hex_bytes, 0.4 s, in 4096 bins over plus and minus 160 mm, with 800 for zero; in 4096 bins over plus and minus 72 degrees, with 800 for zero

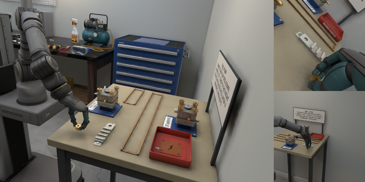R -164 386 569, 0 100 0, 96 0 -27, 12, tips 13 27 104, 18 50 106, 3 52 105. Base. Camera 420, 4 39 92, 100 -9 0

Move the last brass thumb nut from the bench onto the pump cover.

9E57EE4537F880572CFFF800800800800800800800800800800800800
